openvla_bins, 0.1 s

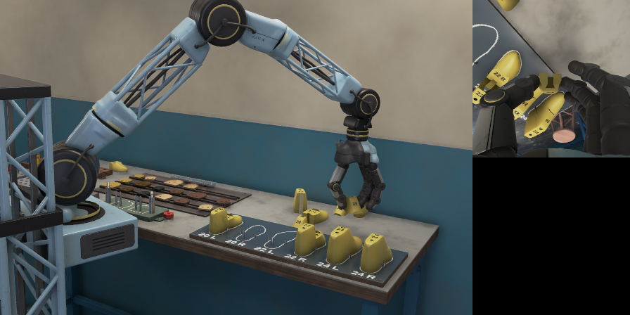R 327 121 1601, -2 98 22, 96 -4 28, 33, tips 0 -31 177, 30 36 178, 0 25 179, -30 36 178. Base. Camera 594, 3 -97 -23

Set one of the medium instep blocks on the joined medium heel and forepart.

121 129 124 129 95 121 30 128 128 128 128 128 128 128 128 128 128 128 128 128 128 128
